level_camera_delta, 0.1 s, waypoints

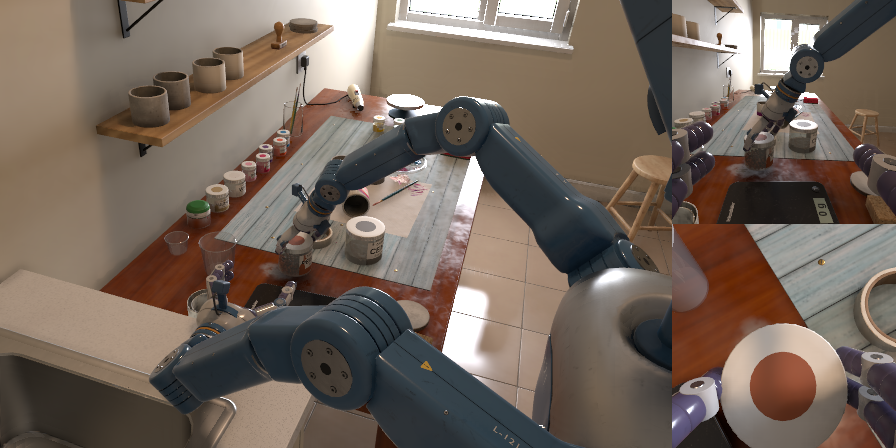R -56 748 1095, -36 87 33, 71 2 71, 71, tips 0 -46 145, 12 42 147, -12 42 147. L -102 603 762, 32 0 95, 95 0 -32, 98, tips 0 58 145, 12 -57 147, -12 -57 146. Camera 832, 3 53 84, 100 -5 0

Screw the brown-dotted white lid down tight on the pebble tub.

R498517501501500500486t500527496i500480497m500478497 L499500499500500500501t500500500i500500500m500500500
